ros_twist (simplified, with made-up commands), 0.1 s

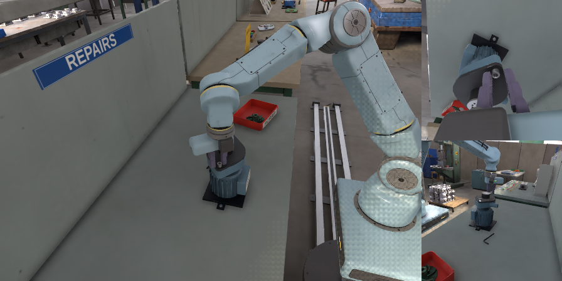R 536 133 186, 0 1 -100, 79 61 1, 20. Camera 388 629 648, 26 -75 -61, -96 -29 -6

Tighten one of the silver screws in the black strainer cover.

twist: {linear: {x: 0.007, y: 0.003, z: -0.001}, angular: {x: 0.00, y: 0.01, z: -0.26}}
gripper: {position: 0.008}
